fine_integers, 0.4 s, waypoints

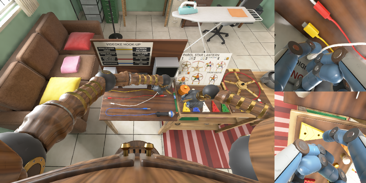R 480 -385 168, 21 7 -98, 84 -52 14, 0, tips 0 21 147, 20 0 178, 0 -24 107, -20 0 179. L 661 -190 65, 31 1 -95, -95 -1 -31, 0, tips 0 -21 147, 10 0 178, 0 24 108, -10 0 178. Base. Head 0 60. Camera 102 -5 1009, 49 0 -87, 0 -100 0
48016,-38535,16819,26820,15222,3393,0,0,2055,14718,1968,-11,17848,1,-2357,10736,-2004,29,17877,66101,-19046,6464,-20614,20350,-3087,0,0,-2065,14694,1047,3,17811,0,2360,10794,-1042,-11,17827,0,0,0,3,10505

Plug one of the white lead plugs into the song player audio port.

48036,-38530,16814,26821,15221,3399,0,0,2852,13589,1958,-18,17850,1,-2586,11306,-1993,24,17879,66246,-18992,6465,-20613,20331,-3098,0,0,-2756,13872,-349,74,17064,0,2557,11337,403,57,17028,2,15,4,30,10505
